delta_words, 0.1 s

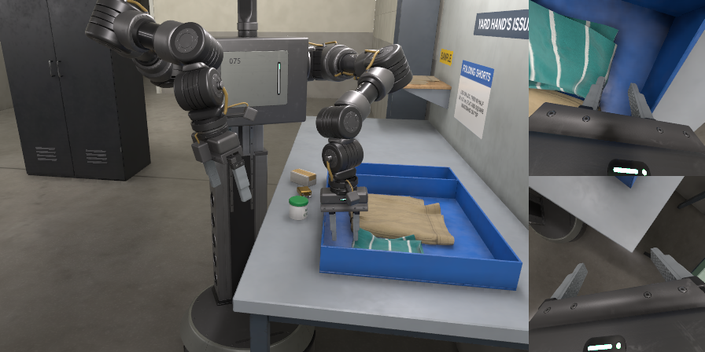R -71 316 812, 23 97 9, 58 -7 -81, 110. L 202 496 947, 9 100 -1, -98 9 16, 41. Base. Camera 1359, 0 34 94, 100 0 0

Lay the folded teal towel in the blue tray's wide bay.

R right 0 L left 1 up 21 away 1 tipaway 0 B500500500
